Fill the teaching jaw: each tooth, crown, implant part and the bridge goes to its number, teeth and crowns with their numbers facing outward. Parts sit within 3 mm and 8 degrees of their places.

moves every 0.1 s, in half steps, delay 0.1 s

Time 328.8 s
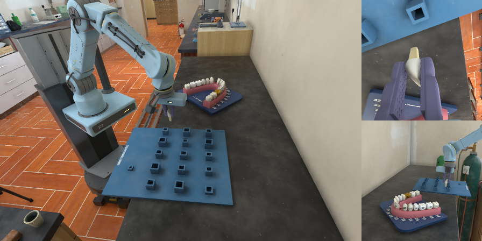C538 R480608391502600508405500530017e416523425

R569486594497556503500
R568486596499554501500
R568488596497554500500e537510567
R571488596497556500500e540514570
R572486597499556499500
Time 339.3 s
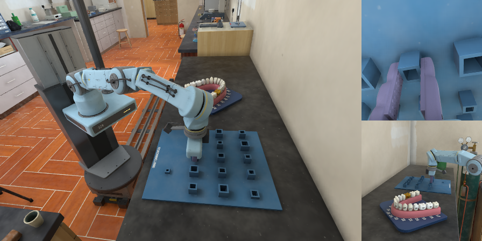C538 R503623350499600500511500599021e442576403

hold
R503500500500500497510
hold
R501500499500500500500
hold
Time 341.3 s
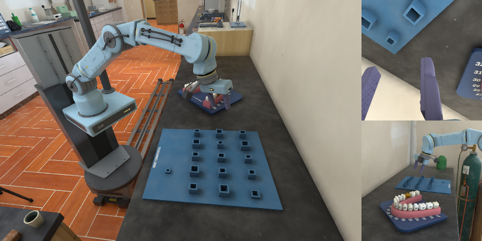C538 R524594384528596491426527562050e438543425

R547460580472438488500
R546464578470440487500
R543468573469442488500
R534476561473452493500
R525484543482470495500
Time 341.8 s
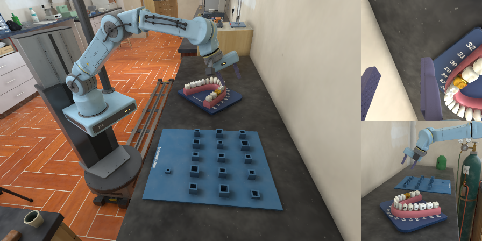C538 R536584405544589486411545502050e436536436

R514492523490484496500
hold
hold
R500500500500500500500
hold
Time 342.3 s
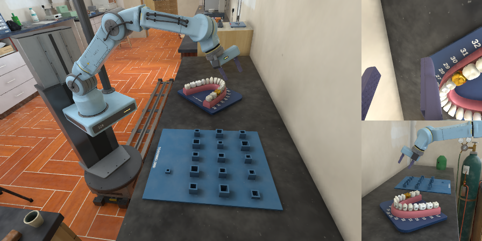C538 R539583410548587485412547490050e436534438

R500500500
hold
hold
hold
hold
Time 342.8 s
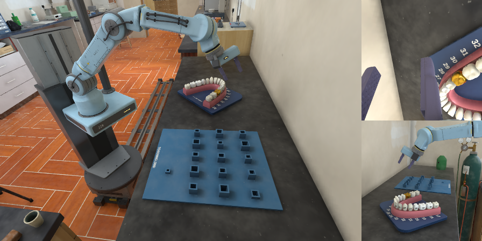C538 R539583410548587485412547489050e436534438

hold
hold
hold
hold
hold
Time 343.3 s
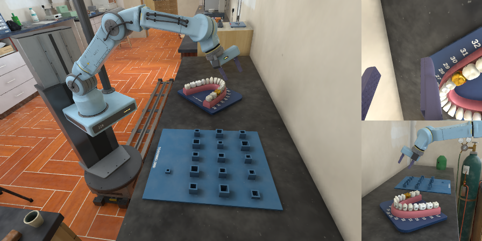C538 R539583410548587485412547489050e436534438

done
